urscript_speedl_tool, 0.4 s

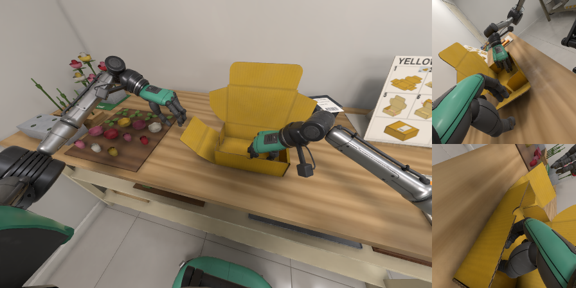R 153 413 323, 18 95 27, -95 10 29, 25, tips 15 26 125, 24 65 125, 6 67 126, -10 40 66, -21 39 59. L -158 308 406, 27 96 -7, -93 28 25, 37, tips 15 -21 124, 24 -72 125, 7 -73 125, -10 -40 66, -22 -39 60. Base. Camera 1275, -3 72 69, 100 4 0

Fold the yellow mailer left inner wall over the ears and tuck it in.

speedl(in_tool([0.000, 0.000, 0.000, 0.00, 0.00, 0.00]), a=5) # right
rq_move(167) # right
set_thumb([0.000, 0.000, 0.000]) # right
set_index([0.000, 0.004, -0.002]) # right
set_middle([0.000, 0.000, 0.000]) # right
set_ring([0.000, 0.000, 0.000]) # right
set_little([0.000, 0.000, 0.000]) # right
speedl(in_tool([-0.006, -0.058, 0.133, 0.45, -0.01, 0.00]), a=5) # left
rq_move(158) # left
set_thumb([0.000, 0.000, 0.000]) # left
set_index([0.000, 0.000, 0.000]) # left
set_middle([0.000, 0.000, 0.000]) # left
set_ring([0.000, 0.000, 0.000]) # left
set_little([0.000, 0.000, 0.000]) # left
set_base([0.000, 0.000, 0.000])
